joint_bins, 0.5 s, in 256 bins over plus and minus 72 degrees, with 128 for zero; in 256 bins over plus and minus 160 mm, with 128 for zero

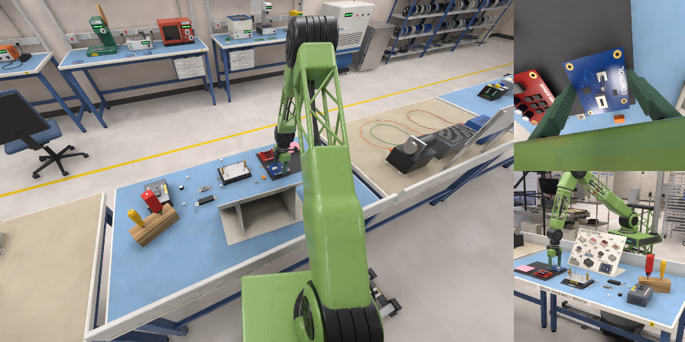R joints 1 52 113 0 15 -110, 799 -9 22, 0 0 -100, -94 -34 0, 87. Torso joints 816. Base. Camera 19 189 852, 67 -5 -74, -8 -100 0

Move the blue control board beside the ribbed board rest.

128 128 128 128 128 128 250 128 128 128 128
